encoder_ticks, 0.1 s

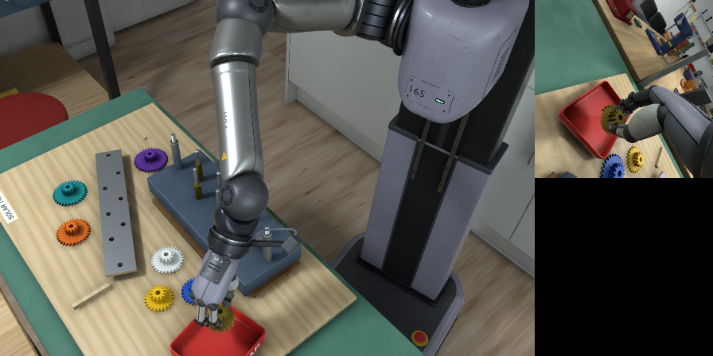R joints 111 25 45 83 -103 -36 66, 623 -79 945, -1 -1 -100, 100 9 -1, 17, tips 13 24 104, 20 54 105, 4 53 105, -8 36 47. Torso joints 815. Base. Camera 928 239 1730, -54 -40 -74, -60 80 1
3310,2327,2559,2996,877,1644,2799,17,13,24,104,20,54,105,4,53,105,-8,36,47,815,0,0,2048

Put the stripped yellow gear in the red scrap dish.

3256,2288,2569,2906,914,1677,2734,3,15,43,98,18,44,102,4,44,101,-8,36,47,815,0,0,2048
